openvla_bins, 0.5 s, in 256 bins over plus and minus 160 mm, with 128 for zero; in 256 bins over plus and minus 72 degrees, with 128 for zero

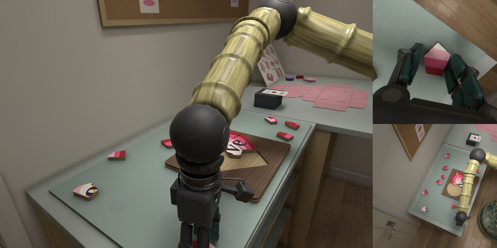R 28 225 430, 4 92 40, -36 39 -85, 53. Camera 417, -4 -92 -40

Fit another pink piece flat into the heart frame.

128 128 129 128 129 128 77
